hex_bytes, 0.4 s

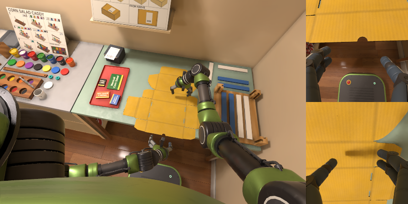R 180 833 500, 3 100 2, 99 -3 -10, 79, tips 0 -49 145, 12 47 147, -12 47 147. L 46 888 199, 7 76 64, 96 12 -26, 99, tips 0 57 147, 12 -59 148, -12 -59 148. Base. Camera 891, 0 89 46, 100 0 0

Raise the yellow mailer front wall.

7D47888718397B98C28918008688038007C08018007C08017938678C57C384D7BC1FE80085C7EB8007BF7E88007BF7E9800800800
